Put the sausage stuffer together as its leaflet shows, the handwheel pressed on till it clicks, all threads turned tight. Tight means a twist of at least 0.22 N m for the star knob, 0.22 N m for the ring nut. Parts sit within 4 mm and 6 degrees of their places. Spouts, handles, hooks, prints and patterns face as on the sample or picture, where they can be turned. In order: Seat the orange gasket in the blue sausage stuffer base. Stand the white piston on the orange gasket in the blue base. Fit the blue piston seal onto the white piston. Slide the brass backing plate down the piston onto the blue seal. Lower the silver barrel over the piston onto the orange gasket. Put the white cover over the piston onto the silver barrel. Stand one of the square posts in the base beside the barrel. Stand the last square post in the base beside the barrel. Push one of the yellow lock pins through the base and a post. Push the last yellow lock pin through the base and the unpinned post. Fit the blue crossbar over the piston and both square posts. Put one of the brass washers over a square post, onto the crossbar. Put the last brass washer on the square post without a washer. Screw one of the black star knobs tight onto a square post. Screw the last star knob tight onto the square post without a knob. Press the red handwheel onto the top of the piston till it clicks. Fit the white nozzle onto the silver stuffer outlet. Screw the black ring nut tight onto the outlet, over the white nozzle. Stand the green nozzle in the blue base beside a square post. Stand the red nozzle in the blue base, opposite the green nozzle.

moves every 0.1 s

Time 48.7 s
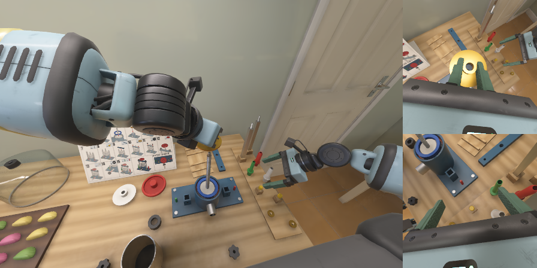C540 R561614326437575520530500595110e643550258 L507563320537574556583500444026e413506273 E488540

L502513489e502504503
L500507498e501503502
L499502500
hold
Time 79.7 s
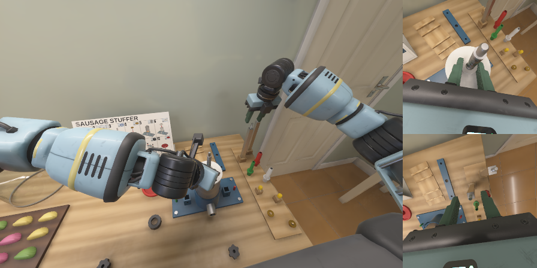C540 R555582371496597523598500518044e606550303 L507595317537574556583500445027e413530282 E488540

hold
hold
hold
hold
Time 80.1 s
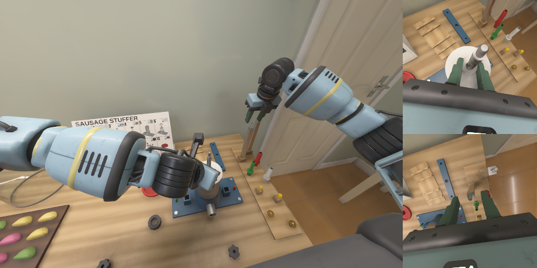C540 R555582370496597523598500518044e606550302 L507595317537574556583501444027e414529282 E488540

L500501499499500500516
hold
hold
hold
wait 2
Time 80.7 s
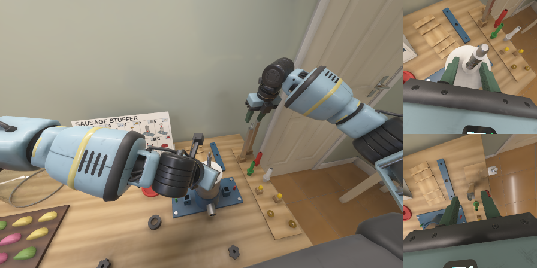C540 R555582371496597523598500518044e606550302 L507595317537574556583500445043e414529282 E488540

R500507500 L497494495
R500514499 L493488491
R500521499501500500500 L485480489499499501500
R500524500 L476475490497498502511e479475485
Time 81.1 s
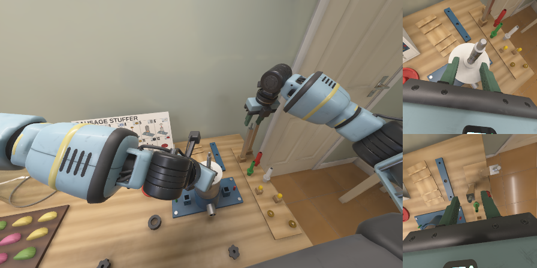C540 R555587370496597524598500518044e607553302 L504590314536575555583500445043e410526280 E488540

R500526500 L463473496494497503500e470472478
R499524500e501505499 L452474502492496503500e463475472
R499520500e502509498 L445477503490495503500
R500512500 L443479501490494504500
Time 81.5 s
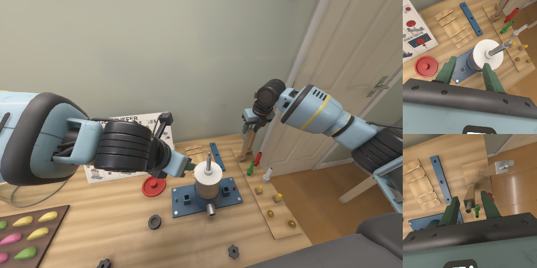C540 R555598370496597524598500518044e608557301 L484579313530582548587498450054e395516268 E488540

R500506500 L444484495490494504500
L444490489490495504500e467496466
L443497483490495504500
L443502478490495505500
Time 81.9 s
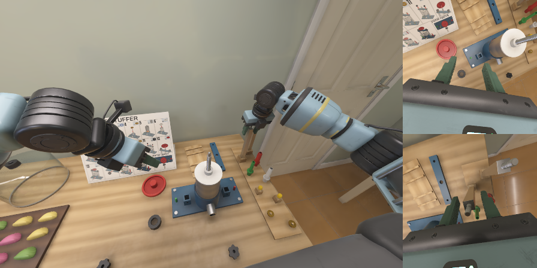C540 R555599370496597524598500518044e608558300 L460574309522590538590496457054e379514253 E488540

L447511475490495505500
L452518474490494505500e476514470
L458528474490494504500e481514474
L464536473490495504500
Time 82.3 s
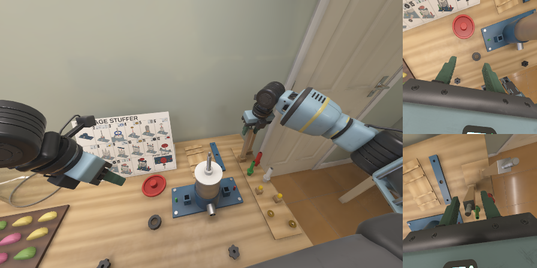C540 R555599370496597524598500518044e608558300 L439581298513596526594496465054e369520239 E488540

L469545472490495505500
L473550472490494505500
L475550472490494504500e492520490
L476550472491495504500e493518489
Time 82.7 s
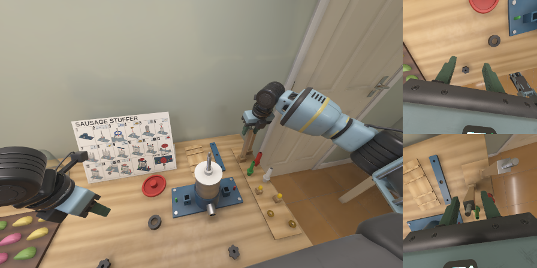C540 R555599370496597524598500518044e608558300 L426602285506599512596497474054e363529233 E488540

L477548473491495504500e494520492
L480542476492496504500e494524492
L485532482494497503500e495520493
L491518489496498501500e498512495
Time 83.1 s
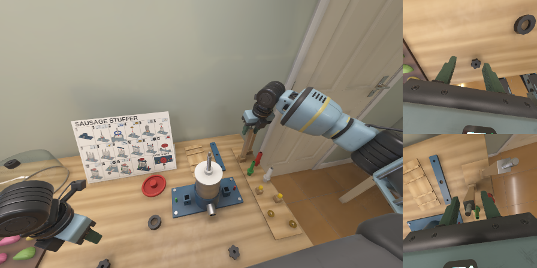C540 R555599370496597524598500518044e608557300 L418620275500600501598500480054e361538229 E488540

L496509495e499504498
L498502499
hold
hold
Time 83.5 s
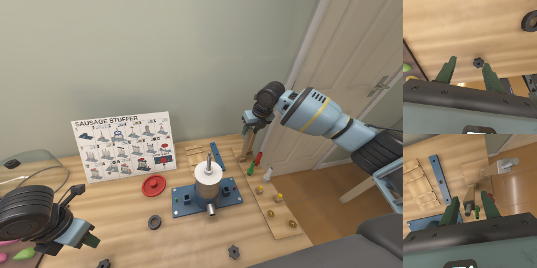C540 R555599370496597524598500518044e608557300 L417622274500600499598499480054e361539228 E488540

hold
hold
R500500500500500500460
R500500500500500500460
R500500500500500500463
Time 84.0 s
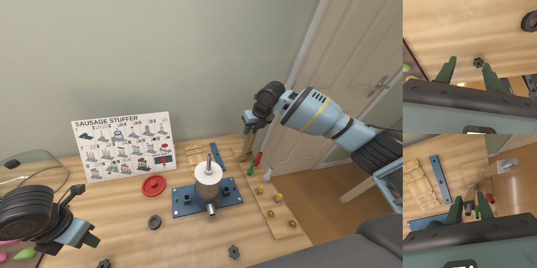C540 R555599370496597524598500518023e608557300 L417622274500600499598499480054e361539228 E488540

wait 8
R500499500
hold
hold
R500493499
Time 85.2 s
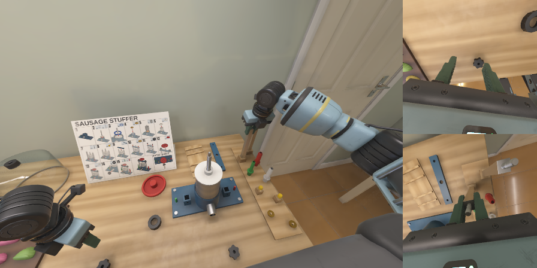C540 R555599370496597524598500518018e608557300 L417622274500600499598499480054e361539228 E488540

R500486499
R500478500
R498474500
R489473499
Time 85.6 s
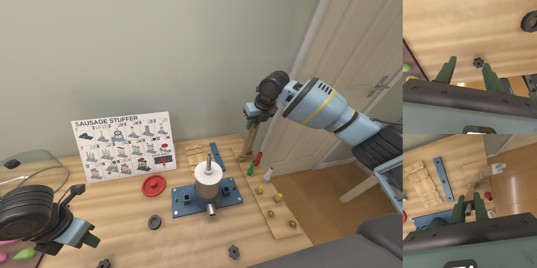C540 R555589370496597524598499518018e608554301 L417622274500600499598499480054e361539228 E488540

R476475498
R461482495
R450489493e471493515 L500501500
R447493487500499500500e471495513
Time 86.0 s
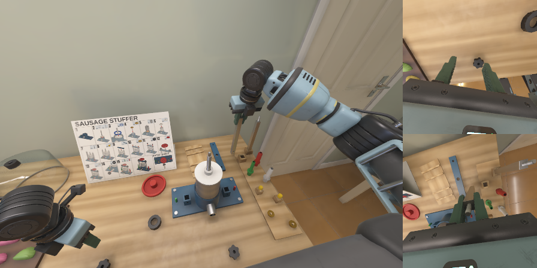C540 R537582367496597524598499518018e598551307 L417622274500600499598499480054e361539229 E488540

R449494481e472498511
R453497474e476500508
R455499469e477501507
R455499466500499501500e476502507
